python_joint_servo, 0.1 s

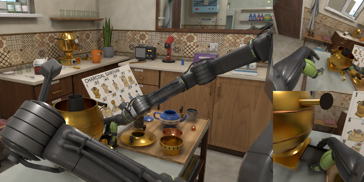R joints 59 24 -88 58 22 -25 101, 670 -121 794, 24 44 -86, 95 -31 11, 67, tips 15 6 124, 24 88 125, 6 88 125, -11 42 56, -22 42 51. L joints 35 35 3 80 76 -74 21, 590 295 1038, 7 -81 -58, -100 -9 0, 20, tips 15 -22 124, 15 -71 125, 6 -43 74, -10 -40 66, -21 -39 59. Torso joints 462. Base. Camera 250 688 1279, 30 -91 -28, -95 -32 0
right.servo_j([1.028, 0.425, -1.536, 1.004, 0.384, -0.439, 1.762])
right.gripper.move(0.067)
right.move_thumb(0.015, 0.006, 0.124)
right.move_index(0.024, 0.088, 0.125)
right.move_middle(0.006, 0.088, 0.125)
right.move_ring(-0.011, 0.042, 0.056)
right.move_little(-0.022, 0.042, 0.051)
left.servo_j([0.605, 0.603, 0.050, 1.392, 1.325, -1.286, 0.358])
left.gripper.move(0.020)
left.move_thumb(0.015, -0.022, 0.124)
left.move_index(0.015, -0.071, 0.125)
left.move_middle(0.006, -0.043, 0.074)
left.move_ring(-0.010, -0.040, 0.066)
left.move_little(-0.021, -0.039, 0.059)
torso.move(0.462)
base.move(0.000, 0.000, 0.000)

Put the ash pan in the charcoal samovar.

right.servo_j([1.020, 0.408, -1.524, 0.984, 0.379, -0.423, 1.768])
right.gripper.move(0.052)
right.move_thumb(0.016, 0.029, 0.122)
right.move_index(0.023, 0.076, 0.125)
right.move_middle(0.006, 0.076, 0.124)
left.move_middle(0.006, -0.043, 0.073)
